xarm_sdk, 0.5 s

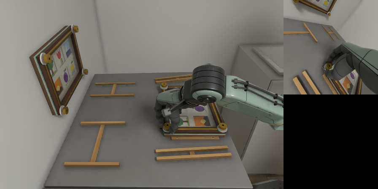R 507 393 836, 3 -1 -100, 95 -30 3, 33, tips 19 30 149, 31 82 150, 8 82 150, -14 48 80. Base. Camera 186 765 1306, 63 -52 -58, -66 -75 -4
arm.set_servo_cartesian([506.6, 393.1, 835.8, 178.4, 0.1, 72.5])
arm.set_gripper_position(247)
arm.move_thumb(19.1, 29.7, 148.8)
arm.move_index(30.7, 82.2, 150.0)
arm.move_middle(8.1, 82.2, 149.6)
arm.move_ring(-13.5, 48.3, 79.6)
base.move(0.0, 0.0, 0.0)

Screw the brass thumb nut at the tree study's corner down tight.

arm.set_servo_cartesian([507.0, 393.9, 844.8, 178.4, 0.0, 99.3])
arm.set_gripper_position(248)
arm.move_thumb(18.6, 29.4, 148.8)
arm.move_index(30.7, 82.1, 150.0)
arm.move_middle(8.2, 82.1, 149.7)
arm.move_ring(-13.5, 48.3, 79.7)
